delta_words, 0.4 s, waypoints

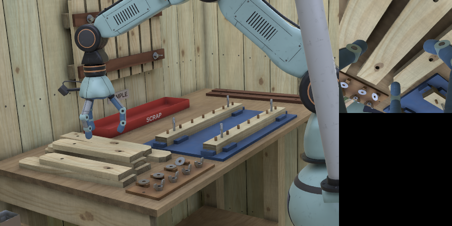R -212 364 1337, 0 100 -3, 44 2 90, 91, tips 0 -54 147, 47 27 147, -46 27 147. Base. Camera 467, -1 24 97, 100 6 0

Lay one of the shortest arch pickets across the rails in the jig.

R left 13 down 28 away 21 tipaway 1 cw 7 open 1t500499500i500500500m500500500 B500500500
